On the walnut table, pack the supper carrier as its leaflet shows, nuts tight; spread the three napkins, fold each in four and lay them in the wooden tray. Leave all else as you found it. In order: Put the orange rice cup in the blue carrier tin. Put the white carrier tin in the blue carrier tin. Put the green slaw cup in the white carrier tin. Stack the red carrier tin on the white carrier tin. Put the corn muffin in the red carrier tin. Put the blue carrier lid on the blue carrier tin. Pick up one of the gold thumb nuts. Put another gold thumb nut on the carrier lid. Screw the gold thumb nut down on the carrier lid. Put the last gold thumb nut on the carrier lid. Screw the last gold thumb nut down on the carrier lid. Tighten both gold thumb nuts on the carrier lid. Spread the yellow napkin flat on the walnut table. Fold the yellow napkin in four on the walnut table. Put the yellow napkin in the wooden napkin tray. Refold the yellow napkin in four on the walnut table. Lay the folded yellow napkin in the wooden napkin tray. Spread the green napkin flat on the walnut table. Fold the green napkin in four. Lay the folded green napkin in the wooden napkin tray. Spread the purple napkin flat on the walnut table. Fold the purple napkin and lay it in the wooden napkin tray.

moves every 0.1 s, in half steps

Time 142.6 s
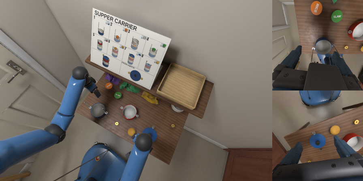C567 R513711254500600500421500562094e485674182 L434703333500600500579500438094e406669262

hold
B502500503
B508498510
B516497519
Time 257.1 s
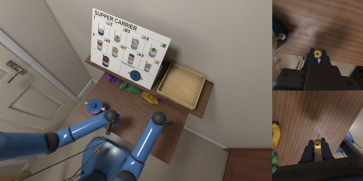C567 R534724282500600500505500400023e494671213 L469745289500600501589500454022e400672252

hold
hold
L498490499
L500480500500496500500
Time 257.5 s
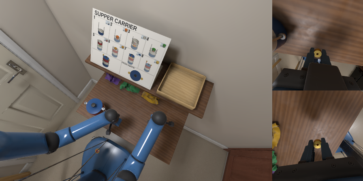C567 R534724282500600500505500400023e494671213 L469744289500600501589500454022e400672252

L501466503503492499500
L500454504504490497500
L499440506504488497500
L498428508505486498500
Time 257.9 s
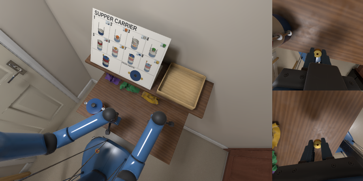C567 R534724282500600500505500400023e494671213 L469734290502600503592499461022e398672251

L495424511506484496500
L490428513506480496500
L482434520506478496500
L475438526507476494500
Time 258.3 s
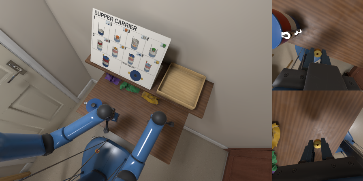C567 R534724282500600500505500400023e494671213 L467718293504600508597498475022e396672250

L467442529508476493500
L461448531507474494500
L457458531504474495500
L452468533503472495500
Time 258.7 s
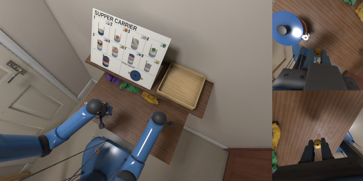C567 R534724282500600500505500400023e494671213 L459707300507599514600494494022e392673248

L445480532500472496500
L441490532496472498500
L439496531496472498500
L439498531496472498500
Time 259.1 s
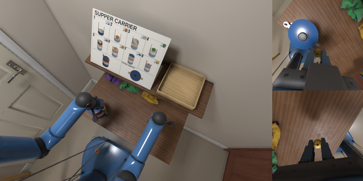C567 R534724282500600500505500400023e494671213 L446704307507599513598491516022e389673246

L439498531496472498500
L437498530496472500500
L436500528495472502500
L436504523492472503500
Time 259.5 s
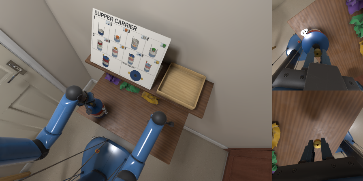C567 R534724282500600500505500400023e494671213 L432704314505599511593491537022e388673245

L438508520489476504500
L442512515489480506500
L456512510490484507500
L471510506491490505500
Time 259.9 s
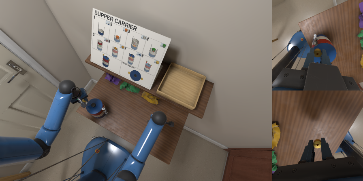C567 R534724282500600500505500400023e494671213 L420706317501600503586498552022e389673246

L483508503495494502500
L494506499
L499502497499500502500
hold
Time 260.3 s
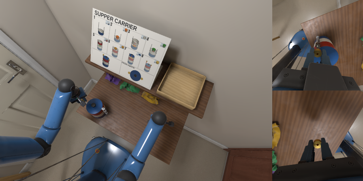C567 R534724282500600500505500400023e494671213 L418708317500600500584500554022e389673247

hold
hold
L499504502
L499508502
L500512500
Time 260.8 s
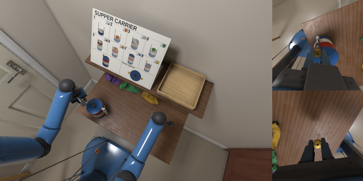C567 R534724282500600500505500400023e494671213 L418709318500600500584500554022e389673247

L498514499
L498514499
L499510502
hold
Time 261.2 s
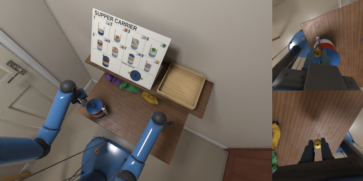C567 R534724282500600500505500400023e494671213 L418712318500600500584500554022e389673246

hold
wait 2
L501500498
L501502498
L500504500
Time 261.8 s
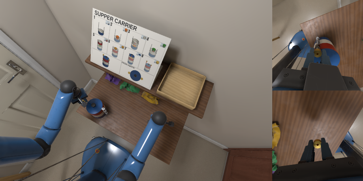C567 R534724282500600500505500400023e494671213 L418712318500600500584500554022e389673246

hold
L498502499
L498502499
L500504500
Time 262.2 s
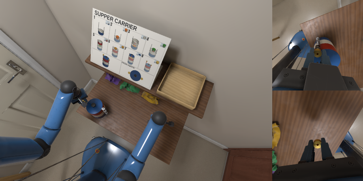C567 R534724282500600500505500400023e494671213 L417713318500600500584500554022e389673246

hold
L500502500
L500502500
L500504500
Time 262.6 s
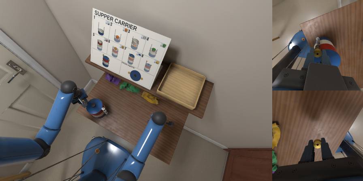C567 R534724282500600500505500400023e494671213 L418714318500600500584500554022e389673246

hold
L500502500
L500502500
L500502500
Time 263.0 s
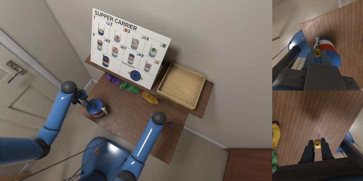C567 R534724282500600500505500400023e494671213 L418714318500600500584500554022e389673245

L500502500
hold
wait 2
L500500500
L500502500
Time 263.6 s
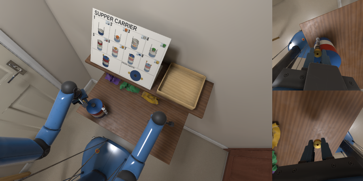C567 R534724282500600500505500400023e494671213 L418715318500600500584500554022e389673245

hold
L500502500
L500502500
L500504500
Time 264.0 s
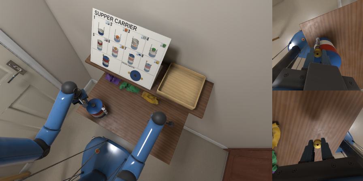C567 R534724282500600500505500400023e494671213 L418715318500600500584500554022e389673245

hold
L500502500
L500502500
L500504500
hold
L500500500
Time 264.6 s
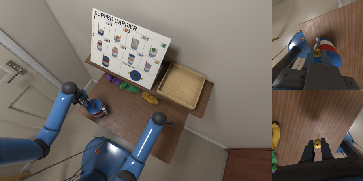C567 R534724282500600500505500400023e494671213 L418716318500600500584500554022e389673245

hold
hold
hold
hold
hold
L500500500500500500506
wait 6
L500500500500506500500
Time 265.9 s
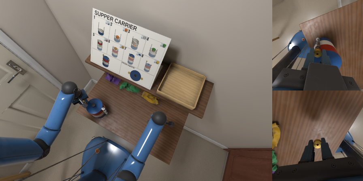C567 R534724282500600500505500400023e494671213 L418716318500600500584500554022e389673245

L500500500500518500500
L500500500500528500500
L500500500500530500500
L500500500500530500500
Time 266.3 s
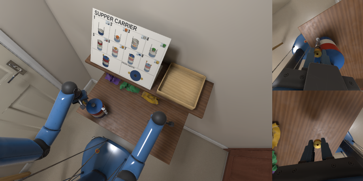C567 R534724282500600500505500400023e494671213 L418716318500600500592500540022e389673245

L500500500500530500500
L500500500500530500500
L500500500500530500500
L500500500500532500500
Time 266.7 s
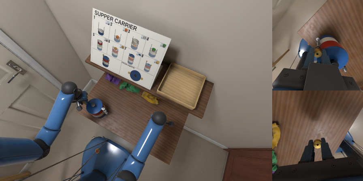C567 R534724282500600500505500400023e494671213 L417716318500600500598500518022e389673245

L500500500500532500500
L500500500500530500500
L500500500500530500500
L500500500500530500500
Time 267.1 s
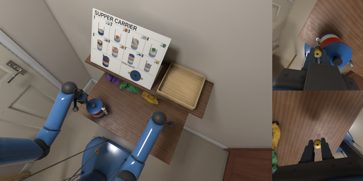C567 R534724282500600500505500400023e494671213 L417716318500600500600500491022e389673245

L500500500500530500500
L500500500500530500500
L500500500500530500500
L500500500500530500500
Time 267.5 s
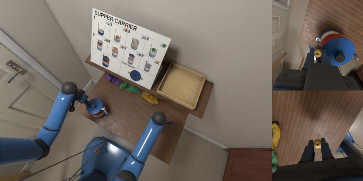C567 R534724282500600500505500400023e494671213 L417716318500600500595500469022e389673245

L500500500500530500500
L500500500500522500500
L500500500500510500500
hold
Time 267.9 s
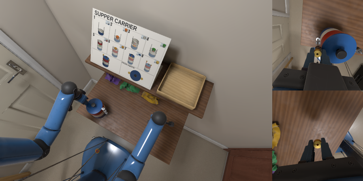C567 R534724282500600500505500400023e494671213 L417716318500600501589500454022e389673245

hold
L500500500500518500500
L500500500500550500500
L500500500500570500500
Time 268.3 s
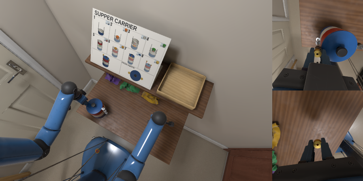C567 R534724282500600500505500400023e494671213 L417716318500600500579500439022e389673245

L500500500500576500500
L500500500500576500500
L500500500500578500500
L500500500500578500500
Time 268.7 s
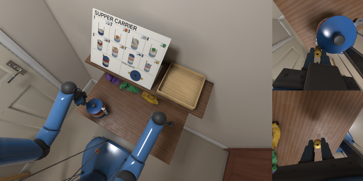C567 R534724282500600500505500400023e494671213 L417716318500600500532500405022e389673245

L500500500500578500500
L500500500500578500500
L500500500500576500500
L502500501500576500500
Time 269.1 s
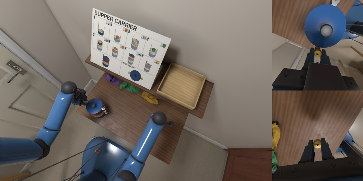C567 R534724282500600500505500400023e494671213 L417716318500600500474500403022e389673245

L502500501500578500500
L500500500502578501500
L500500500502578501500
L502500501500578500500
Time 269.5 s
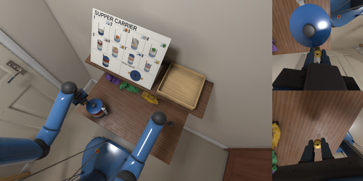C567 R534724282500600500505500400023e494671213 L417716318500600501424500435022e389673245

L502500501500576500500
L500500500500572500500
L500500500500544500500
L500500500500514500500
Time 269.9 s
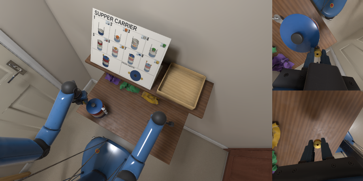C567 R534724282500600500505500400023e494671213 L417716318500600500403500476022e389673245

hold
hold
L500500500500500500514
hold
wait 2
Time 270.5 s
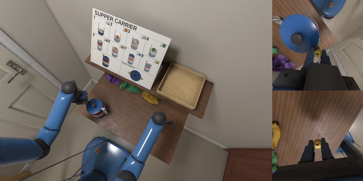C567 R534724282500600500505500400023e494671213 L417716318500600500402500478030e389673245

hold
hold
hold
L500498500500476500500
L501498498500432500500
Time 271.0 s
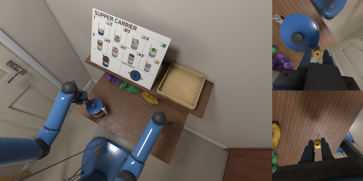C567 R534724282500600500505500400023e494671213 L417716318500600500404500471036e389673245

L501500498500402500500
L498500499500394500500
L498500499500394500500
L500500500500394500500
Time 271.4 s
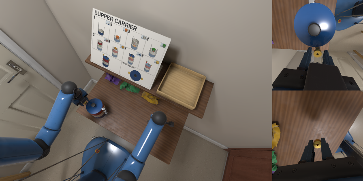C567 R534724282500600500505500400023e494671213 L417716318500600500452500412036e389673245

L501500498500394500500
L501500498500392500500
L500500500500392500500
L499498502500394500500
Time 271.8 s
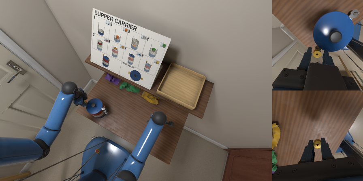C567 R534724282500600500505500400023e494671213 L418716318500600500531501405036e389673245

L500498500500394500500
L498500499500392500500
L498500499500392500500
L500500500500394500500
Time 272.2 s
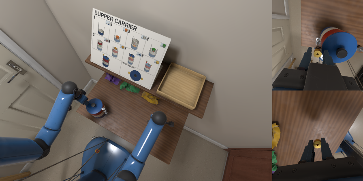C567 R534724282500600500505500400023e494671213 L417716318499600500586501448036e389673245

L500500500500394500500
L501500498500404500500
L500498500500442500500
L500498500
